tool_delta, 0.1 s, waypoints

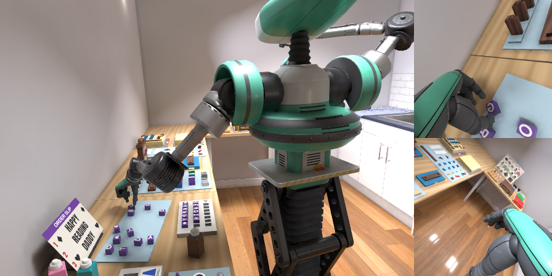R 381 80 1284, 0 100 0, -30 0 95, 96, tips 15 -12 123, 21 106 124, 4 106 125, -13 107 122, -28 104 102. L -373 553 1069, 0 100 0, 83 0 -56, 19, tips 15 -23 125, 15 -70 125, 6 -43 74, -10 -40 66, -21 -39 59. Base. Camera 606, -1 25 97, 100 5 0

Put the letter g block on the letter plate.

R500500500500500500500 L501500509500500500499t499499499i501501500m500500500r500500500l500500500 B500500500
